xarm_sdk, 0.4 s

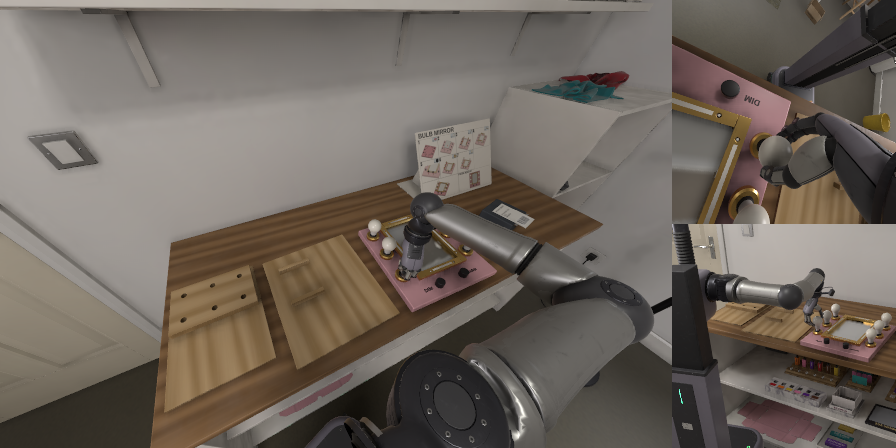R 282 -463 92, 37 -31 -88, -58 66 -48, 39, tips 12 14 105, 20 66 105, 5 65 105, -8 34 53. Base. Head -40 43. Camera 113 -56 610, 56 -47 -68, -64 -76 0
arm.set_servo_cartesian([281.6, -462.6, 92.1, -151.6, 3.6, -136.5])
arm.set_gripper_position(412)
arm.move_thumb(12.5, 13.9, 104.6)
arm.move_index(19.9, 65.7, 105.3)
arm.move_middle(5.2, 65.4, 105.4)
arm.move_ring(-8.3, 34.1, 52.8)
base.move(0.0, 0.0, 0.0)
head.move(-40.1, 42.9)

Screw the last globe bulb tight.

arm.set_servo_cartesian([284.0, -461.2, 91.0, -151.9, 3.4, -197.2])
arm.set_gripper_position(256)
arm.move_thumb(14.1, 31.2, 101.2)
arm.move_index(18.9, 56.9, 103.8)
arm.move_middle(5.1, 55.4, 103.0)
arm.move_ring(-8.3, 34.1, 50.8)
